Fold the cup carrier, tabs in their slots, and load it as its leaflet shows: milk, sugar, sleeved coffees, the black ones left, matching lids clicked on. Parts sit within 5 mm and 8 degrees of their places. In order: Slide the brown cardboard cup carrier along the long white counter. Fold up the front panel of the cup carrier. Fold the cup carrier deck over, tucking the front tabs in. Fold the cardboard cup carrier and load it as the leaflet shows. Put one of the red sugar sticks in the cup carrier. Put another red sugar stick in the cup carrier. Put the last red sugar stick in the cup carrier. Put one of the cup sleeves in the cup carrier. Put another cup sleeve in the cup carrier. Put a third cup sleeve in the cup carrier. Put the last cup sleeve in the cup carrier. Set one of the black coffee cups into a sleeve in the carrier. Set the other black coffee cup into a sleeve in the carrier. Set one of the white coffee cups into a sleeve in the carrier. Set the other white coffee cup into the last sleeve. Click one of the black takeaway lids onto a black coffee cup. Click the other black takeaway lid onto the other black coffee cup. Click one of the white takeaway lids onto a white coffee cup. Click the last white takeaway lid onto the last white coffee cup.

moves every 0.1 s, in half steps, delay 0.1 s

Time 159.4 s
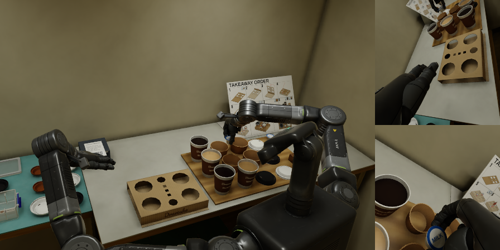C531 R560695552500600500479500598035t515522624i524572625m506572625r490540566l478539560e646646514 L438679451500600500448500415030t556396575i526357596m504347602r482355597l460377585e455668374

R404480441500472500500
R404478441499472503500
R404478439499474503500
R404480441501474502500e424488491
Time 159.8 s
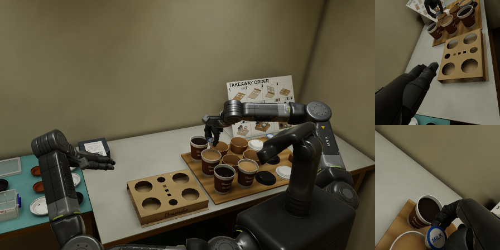C531 R540691540501600500460500592035t515522624i524572625m506572625r490540566l478539560e632642515 L438679451500600500447500415030t556396575i526357596m504347602r482355597l460377585e455668374

R404480441501472502500e421486486
R402476442500472500500
R404478441500472500500
R404484441501474502500
